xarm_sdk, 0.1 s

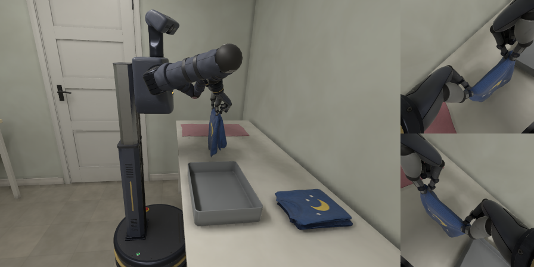R 384 -53 293, -21 13 -97, 96 24 -17, 0, tips 16 35 125, 17 51 125, 7 45 63, -10 43 56, -22 42 51. L 383 93 293, -21 -13 -97, -96 23 17, 0, tips 16 -40 125, 16 -55 126, 7 -45 63, -10 -43 56, -22 -42 51. Base. Camera 135 -1159 592, 12 93 -35, 99 -12 4
right.set_servo_cartesian([383.9, -52.9, 293.3, -169.9, -10.1, 102.4])
right.set_gripper_position(0)
right.move_thumb(15.6, 35.4, 125.2)
right.move_index(17.0, 50.8, 125.5)
right.move_middle(6.6, 44.7, 62.6)
right.move_ring(-10.1, 42.8, 55.9)
right.move_little(-21.9, 41.7, 51.2)
left.set_servo_cartesian([383.5, 93.1, 292.9, 169.8, -9.7, -101.9])
left.set_gripper_position(0)
left.move_thumb(15.7, -39.7, 125.4)
left.move_index(16.4, -54.6, 126.4)
left.move_middle(6.5, -45.1, 62.7)
left.move_ring(-10.0, -43.2, 55.8)
left.move_little(-21.9, -42.0, 50.8)
base.move(0.0, 0.0, 0.0)

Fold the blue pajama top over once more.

right.set_servo_cartesian([383.8, -52.9, 293.4, -169.9, -10.1, 102.4])
right.move_thumb(18.6, 70.0, 109.1)
right.move_index(22.9, 19.1, 107.6)
right.move_middle(6.6, 44.8, 62.5)
right.move_ring(-10.7, 42.4, 56.3)
right.move_little(-21.4, 41.2, 51.9)
left.set_servo_cartesian([383.3, 93.1, 293.1, 169.8, -9.7, -101.9])
left.set_gripper_position(5)
left.move_thumb(18.9, -74.2, 108.3)
left.move_index(22.6, -21.0, 108.5)
left.move_middle(6.5, -44.6, 63.0)
left.move_ring(-10.0, -42.8, 55.8)
left.move_little(-21.5, -41.9, 51.0)
